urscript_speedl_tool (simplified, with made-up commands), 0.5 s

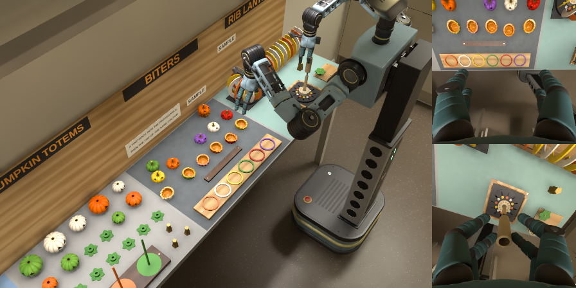R 405 1279 1665, 1 100 -1, 33 0 94, 44, tips 19 -30 131, 19 30 131, -19 19 130, -19 -18 130. L 118 1174 1262, 0 100 0, 64 0 76, 112, tips 19 66 131, 19 -66 131, -19 -66 131, -19 66 131. Base. Camera 1514, -1 75 66, 100 2 0

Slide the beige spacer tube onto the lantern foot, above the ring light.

right: speedl(in_tool([-0.001, 0.001, 0.024, 0.00, 0.00, 0.00]), a=5)
right: rq_move(154)
right: set_thumb([0.000, 0.000, 0.000])
right: set_index([0.000, 0.000, 0.000])
right: set_middle([0.000, 0.000, 0.000])
right: set_ring([0.000, 0.000, 0.000])
left: speedl(in_tool([0.000, 0.000, 0.000, 0.00, 0.00, 0.00]), a=5)
left: rq_move(0)
left: set_thumb([0.000, 0.000, 0.000])
left: set_index([0.000, 0.000, 0.000])
left: set_middle([0.000, 0.000, 0.000])
left: set_ring([0.000, 0.000, 0.000])
set_base([0.000, 0.000, 0.000])
